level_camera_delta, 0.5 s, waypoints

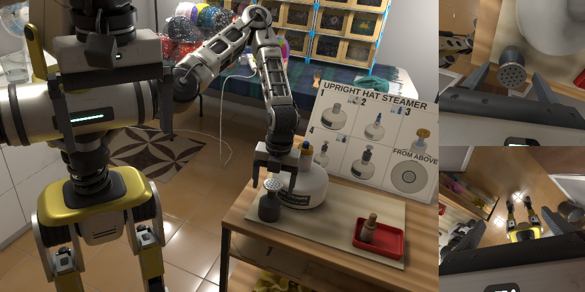R -120 241 409, 0 100 0, -91 0 -42, 110. L 164 622 781, 0 100 0, 95 0 -30, 84. Base. Camera 735, 2 54 84, 100 -3 0

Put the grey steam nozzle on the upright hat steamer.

R500500500 L500557500500500500500 B500500500
